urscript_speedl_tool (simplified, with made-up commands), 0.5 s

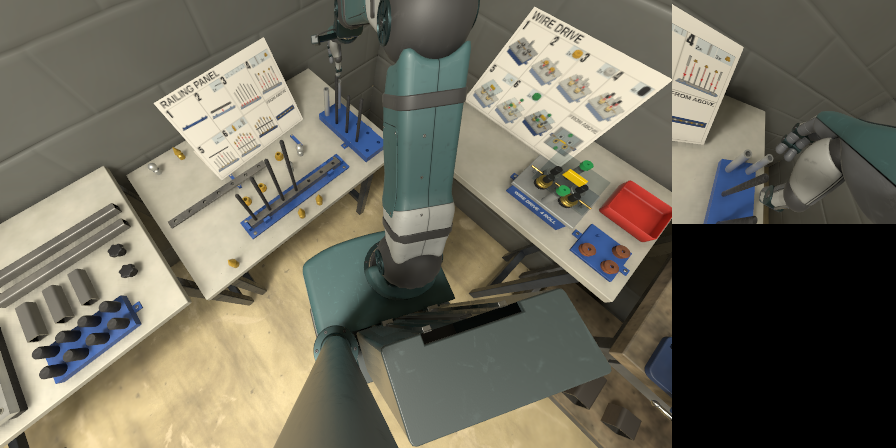R 0 525 726, 0 100 0, -19 0 98, 46, tips 15 16 125, 24 77 125, 7 77 125. Base. Camera 814, 0 93 36, 100 0 0

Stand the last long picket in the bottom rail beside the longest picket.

speedl(in_tool([-0.006, 0.009, 0.016, 0.00, 0.00, 0.02]), a=5)
rq_move(134)
set_thumb([0.000, 0.000, 0.000])
set_index([0.000, 0.000, 0.000])
set_middle([0.000, 0.000, 0.000])
set_base([0.000, 0.000, 0.000])
